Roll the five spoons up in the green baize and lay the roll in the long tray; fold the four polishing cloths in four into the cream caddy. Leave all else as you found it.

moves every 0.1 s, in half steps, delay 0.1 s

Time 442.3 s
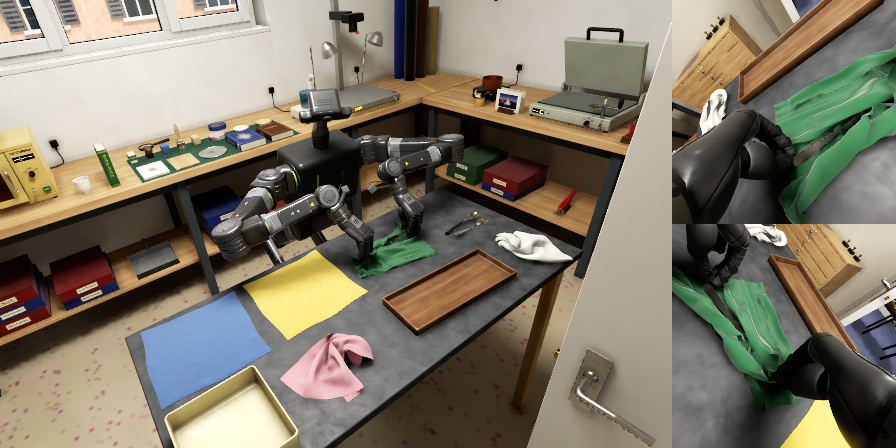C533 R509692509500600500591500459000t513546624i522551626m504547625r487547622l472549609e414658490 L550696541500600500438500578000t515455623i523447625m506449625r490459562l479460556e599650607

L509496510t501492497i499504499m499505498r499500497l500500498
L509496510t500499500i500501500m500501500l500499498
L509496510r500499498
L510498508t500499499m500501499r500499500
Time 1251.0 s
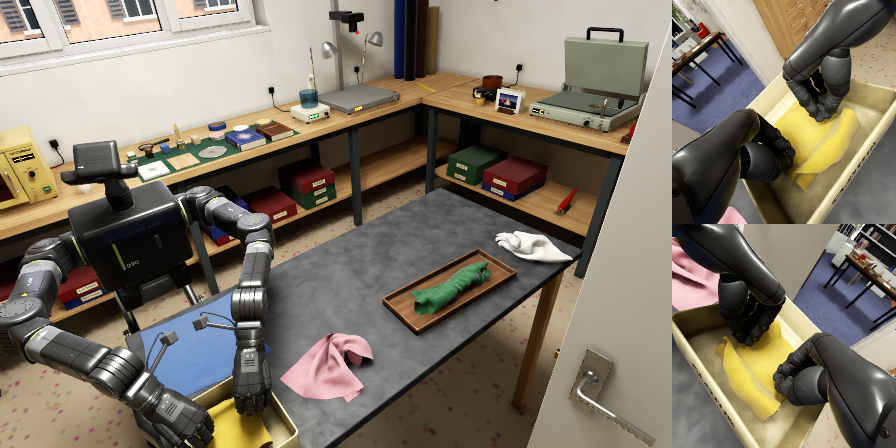C533 R419694367511598514588497452000t514542624i521551626m504549625r488551621l472553609e321647403 L437694379483598494481502598000t514457624i522448626m504449625r487449622l472447610e433651484

R486508520518500513500t501502499i500497499 L487510518518500513500i499505499r500504500l500502500
R487508518518500513500t501508497i499491497m500497499r500496500l500496500 L487508518518500513500t502486495i499511496m501504499l500504500
R485506518518500513500t503521491i499484494m501494498 L487508518520500514500t504474488i498518493m501507497
R487506517517500513500t505532483i498478490m501491496 L487506517518500513500t505468483i497521490m501508496
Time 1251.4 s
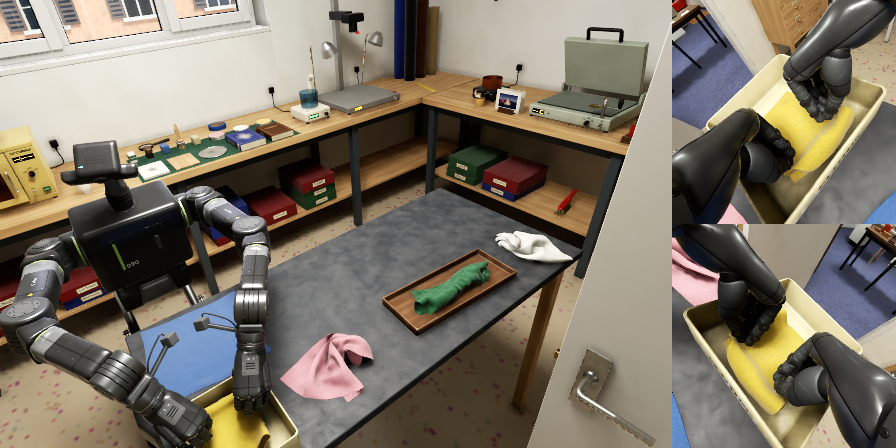C533 R416696371501596528587513453000t514542624i521551626m504549625r488549622l472551610e326649406 L433696383473596508481487597000t514456623i522450626m504449625r487452622l472449610e428652480

R488504515515500512500m501491495 L488506515515500510500
R491504512511500511500 L491504514511500506500i499521490
R494502511 L493500512507500505500
R495500507503500503500i498480490
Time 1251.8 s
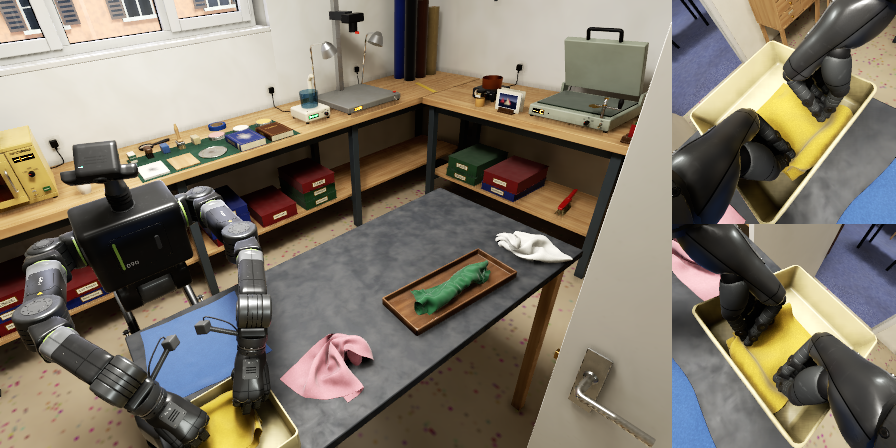C533 R414697373495593537586523454000t513545623i521549625m503547624r488547621l472549609e330650408 L432697386467593516482477596000t513453622i521451625m504449625r487453622l472451610e424652477

R496498505
hold
hold
hold
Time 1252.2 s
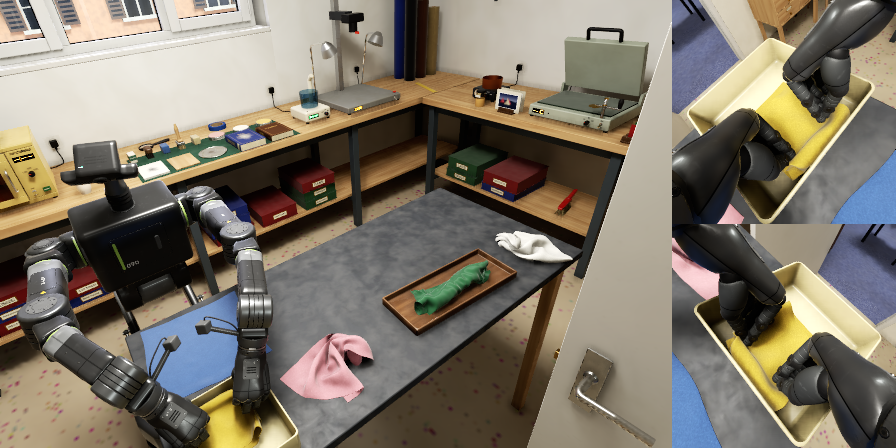C533 R414697374493592538586525455000t513546622i521549625m502547624r488547621l472549609e331650409 L432697386466592518483475595000t513453622i521451625m504449625r487453622l472451610e423652476

hold
L495498507
hold
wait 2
R496494505 L499494504
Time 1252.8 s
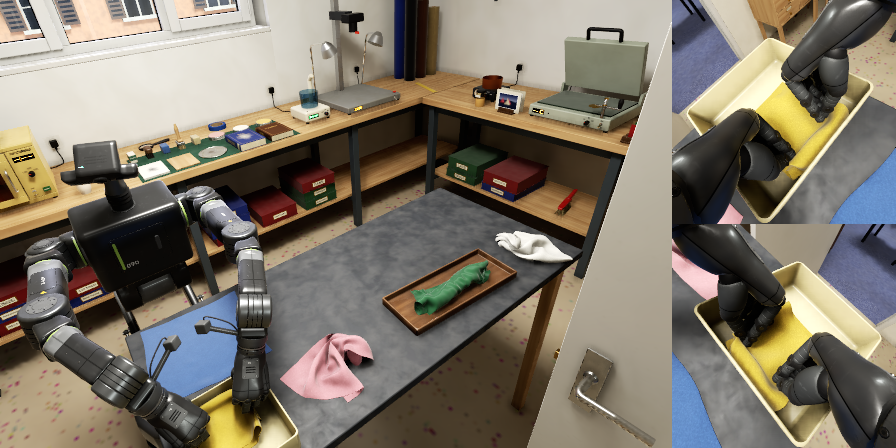C533 R414697374493592538586525455000t513546622i521549625m502547624r488547621l472549609e331650409 L431697386466592518483475595000t513453622i521451625m504449625r487453622l472451610e424652477

R497490503 L500490504
R497482503498500499500 L499480504498500499500
R497474503497500497500 L498474506
R497466503 L500466506
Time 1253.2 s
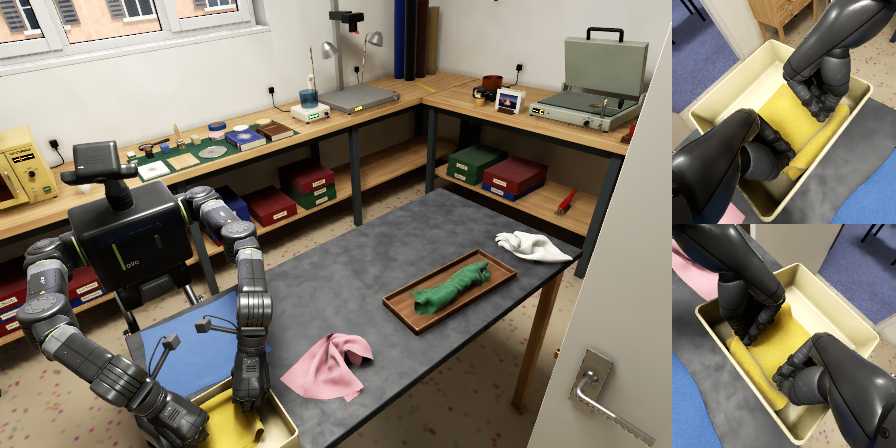C533 R414696374493592537586525455000t513546622i521549625m502547624r488547621l472549609e330649408 L431695386466592517483476595000t513453622i521451625m504449625r487453622l472451610e424651477

R496460500497500497500 L500462506497500497500
R496458500497500497500 L500458506495500496500
R491456501495500496500t504516493i499490495m502498498r500504500l500503500 L501456509493500495500e518474515
R486450503491500495500l500504500 L503452514491500495500
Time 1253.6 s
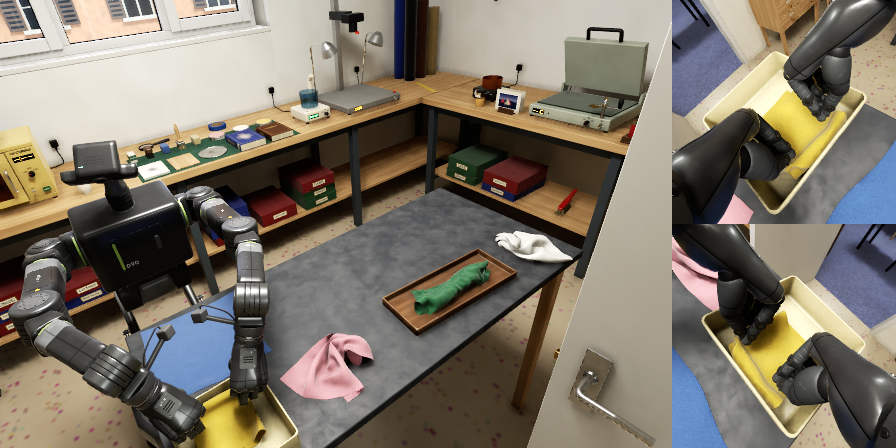C533 R414689373495593536586522454000t513546622i521549625m502547624r488547621l472549609e328646408 L432689387468593515482478596000t513453622i521451625m504449625r487453622l472451610e425648478

R480446503488500491500t505522489i498487493m502496497e451464482 L505444521488500491500i498517491r500496500l500496500
R473440503483500487500m501494497 L505440527485500488500
R469438503482500487500t503513494i497491496m501496498 L505436532482500487500t505479489i498514493m500507496
R471440504482500487500t501503498i498496498m500498499 L506442530482500487500t504488494i500509496m500504498r500499500
